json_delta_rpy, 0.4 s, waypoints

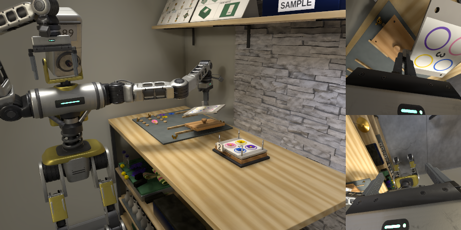R 337 -52 451, 0 0 -100, 0 -100 0, 110. L 42 737 173, 2 1 -100, 58 -82 1, 7. Base. Camera 1311 -124 571, -85 43 -29, 46 89 -4

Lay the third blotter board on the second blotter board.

{"right": {"position": {"x": 0.0, "y": -0.3, "z": 0.1}, "rotation": {"roll": 0.1, "pitch": 0.0, "yaw": 0.0}}, "left": {"position": {"x": 69.4, "y": -27.5, "z": 0.9}, "rotation": {"roll": -1.3, "pitch": -1.4, "yaw": 26.6}, "grip": 0.00}}
